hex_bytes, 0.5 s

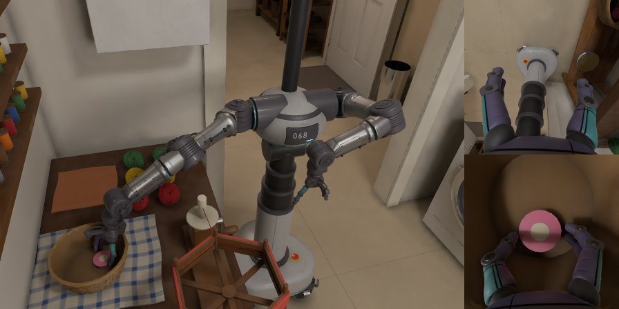R -330 850 626, -31 91 -26, -65 0 76, 56, tips 0 -35 96, 8 33 97, -8 33 97. L 258 787 795, 0 100 0, -96 0 -27, 83, tips 0 50 96, 8 -49 97, -8 -49 97. Camera 1665, 2 62 79, 100 -3 0

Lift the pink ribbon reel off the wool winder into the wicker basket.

91E7FC4EE8008008000008007438028008C18038008C7803800800800800800800000800800800800800800800800800
